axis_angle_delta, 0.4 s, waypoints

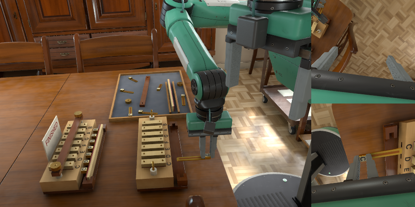R 470 153 80, 0 0 -100, 99 -14 0, 15. L 483 400 388, 0 0 -100, -33 94 0, 110. Base. Camera 685 733 576, -12 -87 -48, -98 17 -6

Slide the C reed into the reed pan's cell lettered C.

right position: 0.4 0.0 -2.9; rotation: -0.20 -0.98 0.01 0.5; gripper: 0.0
left position: 0.0 0.0 0.0
base: 0.0 0.0 0.0
